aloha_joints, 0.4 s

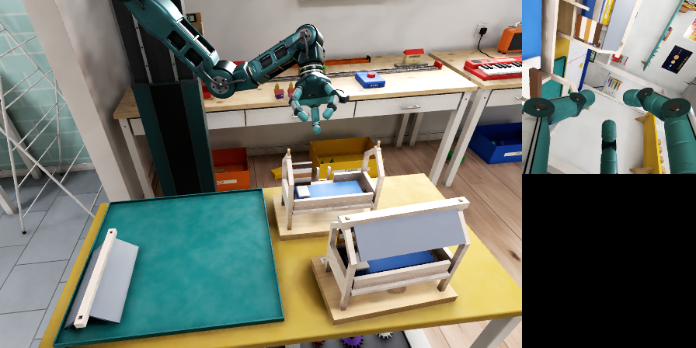R joints -77 34 88 -39 -107 74, 391 427 261, 96 -15 -22, 19 -18 96, 38, tips 0 -27 153, 24 14 153, -24 14 153. Torso joints 751. Base. Camera 1043 250 619, -79 5 -61, 9 99 -4
[-1.345, 0.591, 1.537, -0.678, -1.872, 1.287, 0.26, 0.000, -0.027, 0.153, 0.024, 0.014, 0.153, -0.024, 0.014, 0.153, 0.751, 0.000, 0.000, 0.000]

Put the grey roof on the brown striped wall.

[-1.083, 0.694, 1.595, -0.450, -1.928, 1.535, 0.27, 0.000, -0.028, 0.153, 0.024, 0.014, 0.153, -0.024, 0.014, 0.153, 0.751, 0.000, 0.000, 0.000]
